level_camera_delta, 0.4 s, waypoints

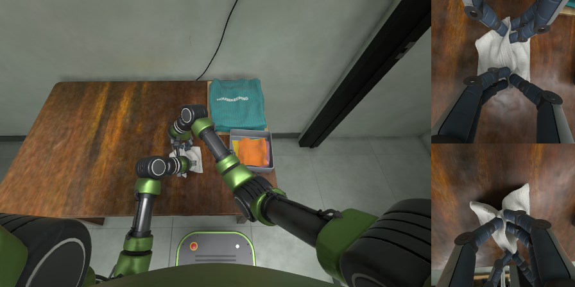R -141 774 427, 2 100 -1, 100 -2 4, 0, tips 0 -8 145, 12 8 147, -12 7 147. L -138 770 345, -4 89 46, 100 2 5, 0, tips 0 18 143, 12 3 145, -12 2 144. Base. Head 0 60. Camera 868, 0 87 50, 100 0 0

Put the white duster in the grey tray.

R526428518504504500500t500516492i500488495m500485493 L522429518503504501500t500489496i500508496m500507497 B500500500 E501500
